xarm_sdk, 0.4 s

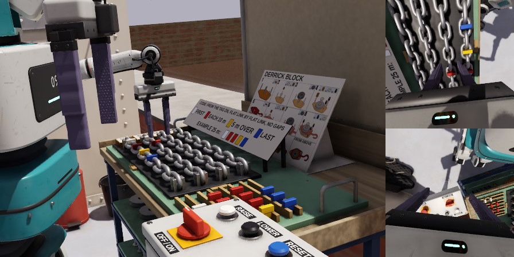R 289 -235 329, 0 0 -100, 0 100 0, 128. L 239 584 111, 0 0 -100, -88 -47 0, 48. Base. Camera 470 -797 454, -8 97 -24, 99 7 -8
right.set_servo_cartesian([289.3, -235.3, 328.8, -180.0, 0.0, 180.0])
right.set_gripper_position(850)
left.set_servo_cartesian([238.8, 584.0, 110.6, -179.8, 0.1, -62.2])
left.set_gripper_position(317)
base.move(0.0, 0.0, 0.0)

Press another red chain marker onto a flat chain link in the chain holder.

right.set_servo_cartesian([289.5, -235.2, 328.8, -180.0, 0.0, 180.0])
left.set_servo_cartesian([281.1, 495.5, 112.5, -180.0, -0.1, -62.2])
